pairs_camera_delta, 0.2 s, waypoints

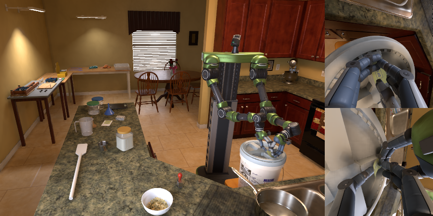R 761 298 1569, 29 83 -47, 24 -54 -81, 16, tips 0 -19 146, 12 14 147, -12 15 146. L 775 326 1533, -39 92 2, -90 -37 -22, 0, tips 0 5 143, 12 -4 146, -12 -2 143. Base. Camera 1859, 1 -94 -35

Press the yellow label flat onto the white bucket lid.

R: position x=-2 y=-1 z=+3 grip=-1 thumb thumb_x=+0 thumb_y=+2 thumb_z=-1 index index_x=+0 index_y=+0 index_z=+0 middle middle_x=+0 middle_y=+1 middle_z=+0 | L: position x=-1 y=+4 z=+2 rotation rx=+0.1 ry=+0.0 rz=+0.0 thumb thumb_x=+0 thumb_y=+1 thumb_z=+0 index index_x=+0 index_y=+0 index_z=+0 middle middle_x=+0 middle_y=-5 middle_z=+2 | base forward=+0 left=+0 turn_left=+0.0
